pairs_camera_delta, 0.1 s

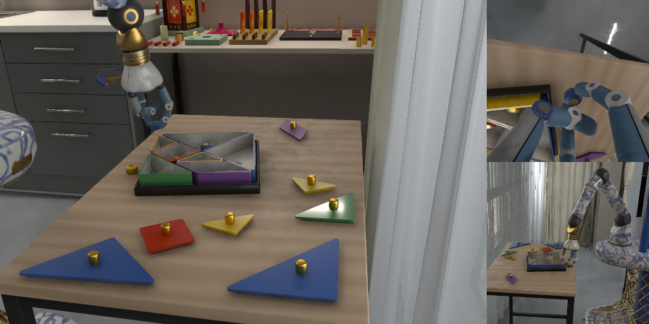R -211 -90 1112, 12 85 51, 51 -49 70, 27, tips 0 26 109, 17 9 147, -17 9 147. Base. Camera 409, -3 -92 -40

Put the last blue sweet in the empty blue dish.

position x=+32 y=-5 z=-31 rotation rx=+0.2 ry=+6.9 rz=+3.1 grip=-15 thumb thumb_x=+0 thumb_y=+0 thumb_z=+0 index index_x=-8 index_y=-1 index_z=-3 middle middle_x=+9 middle_y=-1 middle_z=-3
